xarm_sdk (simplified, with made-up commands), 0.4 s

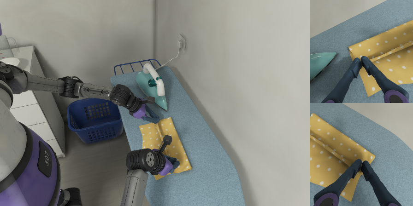R 595 -94 925, 65 22 -73, 32 -95 0, 1. L 599 140 925, 66 -16 -73, -23 -97 0, 1. Camera 383 -503 1667, 23 69 -69, 95 -31 0
right.set_servo_cartesian([595.0, -93.9, 925.3, 179.6, -43.3, 19.2])
right.set_gripper_position(9)
left.set_servo_cartesian([599.4, 140.1, 925.2, 179.8, -42.8, -13.4])
left.set_gripper_position(12)

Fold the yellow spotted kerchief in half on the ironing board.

right.set_servo_cartesian([592.5, -94.7, 925.0, 179.7, -44.5, 19.1])
right.set_gripper_position(0)
left.set_servo_cartesian([592.0, 139.2, 925.5, 180.2, -44.8, -13.7])
left.set_gripper_position(0)
